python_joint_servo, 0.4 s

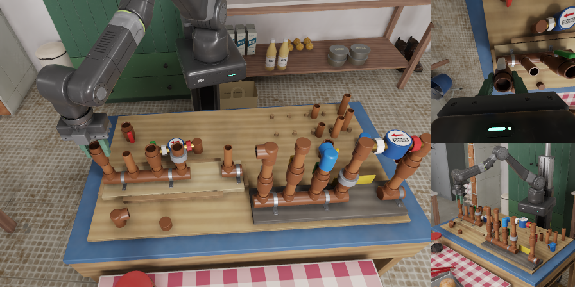R joints 35 58 47 0 75 -23, 577 -438 173, 0 0 -100, 21 98 0, 39. Torso joints 528. Base. Camera 1144 -236 763, -65 14 -75, 25 97 -3
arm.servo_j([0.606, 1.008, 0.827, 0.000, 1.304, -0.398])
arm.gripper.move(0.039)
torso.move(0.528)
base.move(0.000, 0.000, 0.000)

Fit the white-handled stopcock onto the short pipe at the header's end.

arm.servo_j([0.606, 1.019, 0.832, 0.001, 1.290, -0.389])
arm.gripper.move(0.029)
